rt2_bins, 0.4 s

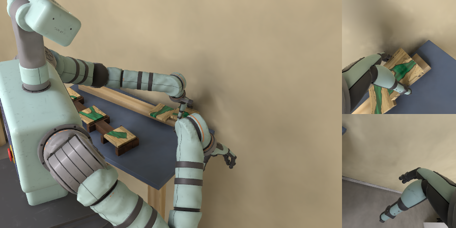R 424 -198 254, 0 0 -100, 100 0 0, 81, tips 13 -10 103, 18 89 104, 3 90 105. L 578 283 64, -14 -10 -99, -80 -58 17, 81, tips 10 -13 107, 18 -112 88, 3 -112 90. Base. Camera -109 -921 1081, 38 72 -59, 90 -44 4

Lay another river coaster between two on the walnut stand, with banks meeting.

0 128 128 128 128 128 128 0 128 128 128 128 128 128 128 128 128 110 143 134 128 128 85 29 128 128 128 128 128 128 128 128 128 128 128 128
